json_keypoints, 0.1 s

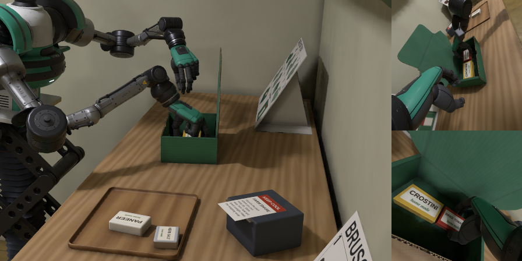R 548 -71 37, -1 -2 -100, 99 12 -1, 45, tips 16 16 124, 24 76 125, 7 76 125, -10 43 56, -22 42 51. L 484 152 145, 10 2 -100, -52 85 -4, 35, tips 15 -22 124, 24 -72 125, 6 -72 125, -10 -40 67, -21 -39 60. Base. Camera 770 -1414 533, -14 94 -32, 99 16 2
{"right": {"points": [548.9, -69.1, 157.3, 515.7, -75.2, 37.6, 580.2, -67.6, 37.0], "thumb": [15.8, 15.7, 124.5], "index": [24.1, 75.5, 125.4], "middle": [6.9, 75.7, 124.9], "ring": [-10.0, 43.1, 55.8], "little": [-21.9, 41.9, 50.9]}, "left": {"points": [472.1, 149.8, 264.9, 469.2, 175.4, 144.5, 498.1, 128.6, 146.5], "thumb": [14.8, -21.7, 124.1], "index": [23.8, -71.6, 125.3], "middle": [6.0, -71.9, 125.2], "ring": [-9.8, -40.5, 66.6], "little": [-21.1, -38.7, 59.8]}, "base": [0.0, 0.0, 0.000]}

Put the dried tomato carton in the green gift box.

{"right": {"points": [549.1, -71.3, 140.1, 523.7, -76.1, 20.3, 573.5, -70.3, 20.0], "thumb": [16.9, 27.2, 123.0], "index": [23.2, 69.5, 124.3], "middle": [6.2, 70.2, 123.5], "ring": [-10.1, 43.4, 55.7], "little": [-21.1, 41.0, 51.8]}, "left": {"points": [472.2, 150.2, 264.8, 469.4, 175.7, 144.4, 498.2, 128.9, 146.4], "thumb": [14.9, -21.5, 124.1], "index": [23.7, -71.6, 125.3], "middle": [5.8, -71.4, 125.1], "ring": [-9.9, -40.8, 67.1], "little": [-20.9, -38.7, 59.8]}, "base": [0.0, 0.1, 0.000]}
